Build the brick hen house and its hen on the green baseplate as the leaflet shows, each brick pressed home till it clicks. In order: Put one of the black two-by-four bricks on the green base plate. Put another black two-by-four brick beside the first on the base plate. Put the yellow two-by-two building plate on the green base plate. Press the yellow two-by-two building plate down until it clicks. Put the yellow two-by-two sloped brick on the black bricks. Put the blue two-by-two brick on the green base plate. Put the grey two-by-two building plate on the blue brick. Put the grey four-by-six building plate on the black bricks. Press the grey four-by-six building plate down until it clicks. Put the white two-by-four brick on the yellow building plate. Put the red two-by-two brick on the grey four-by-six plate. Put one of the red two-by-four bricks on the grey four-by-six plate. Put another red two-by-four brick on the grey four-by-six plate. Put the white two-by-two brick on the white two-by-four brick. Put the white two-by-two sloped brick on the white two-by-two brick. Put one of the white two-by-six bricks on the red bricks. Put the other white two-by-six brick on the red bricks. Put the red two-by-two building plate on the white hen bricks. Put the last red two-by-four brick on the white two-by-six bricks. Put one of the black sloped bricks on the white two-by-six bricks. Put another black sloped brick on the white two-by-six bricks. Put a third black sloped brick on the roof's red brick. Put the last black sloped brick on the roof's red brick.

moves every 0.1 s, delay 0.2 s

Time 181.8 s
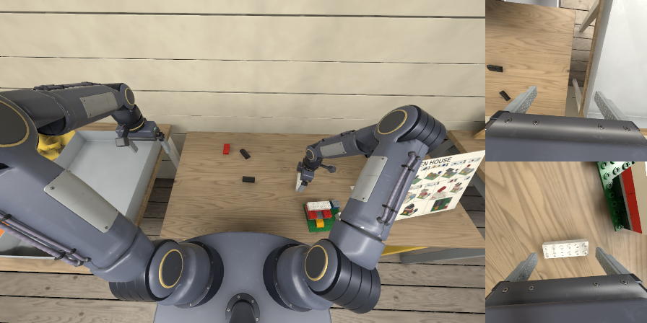C556 R572697356500600500470500405110e588570319 L416630355500600500400500504110e421532287

R500511499
R500504499
R500501499
hold
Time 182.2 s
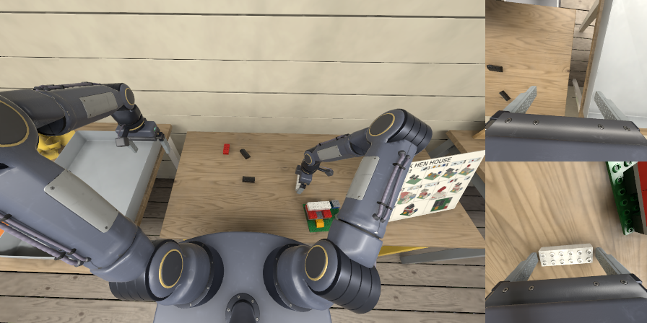C556 R572702356500600500470500405110e588574322 L416630355500600500400500504110e421532287

hold
R500499499500500500460
R500499499500500500460
R500499499500500500460
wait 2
R500500500500500500460
R500500500500500500490
